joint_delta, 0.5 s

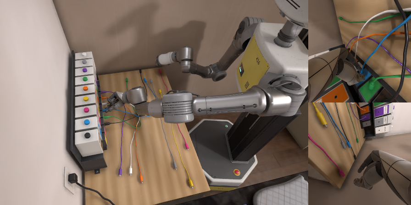R joints 4 12 -21 128 -28 -91 -12, 516 -316 82, 16 -65 -74, 97 24 0, 11, tips 15 31 134, 16 70 136, 7 47 80, -11 44 71. L joints 89 29 -125 80 10 -33 40, 804 57 61, 76 40 -51, -25 91 34, 3, tips 16 -37 134, 17 -64 137, 7 -49 68, -11 -47 60. Torso joints 646. Base. Camera 568 691 966, -2 -61 -79, -100 -3 4

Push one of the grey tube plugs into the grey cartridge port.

R511499503510504482491500t500500500i500500500m500500500r500500500 L551528497658526375535509t499506500i499493498m500501509r500501506 T490
